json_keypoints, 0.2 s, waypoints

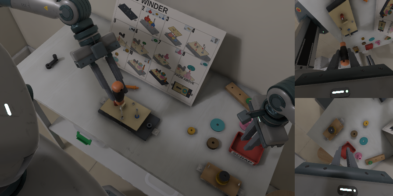R 506 -304 129, 0 0 -100, 78 62 0, 20. L 398 90 197, -20 -63 -75, 94 -33 3, 33. Base. Camera 79 -203 850, 46 27 -85, 55 -84 3
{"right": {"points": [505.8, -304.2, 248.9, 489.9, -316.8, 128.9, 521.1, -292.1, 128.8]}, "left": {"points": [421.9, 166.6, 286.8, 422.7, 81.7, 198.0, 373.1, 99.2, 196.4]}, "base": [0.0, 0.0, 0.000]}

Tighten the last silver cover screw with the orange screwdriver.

{"right": {"points": [505.5, -303.7, 249.0, 489.8, -316.0, 129.1, 520.9, -291.3, 129.0]}, "left": {"points": [422.5, 165.7, 276.6, 418.4, 82.5, 187.6, 378.2, 96.6, 186.4]}}
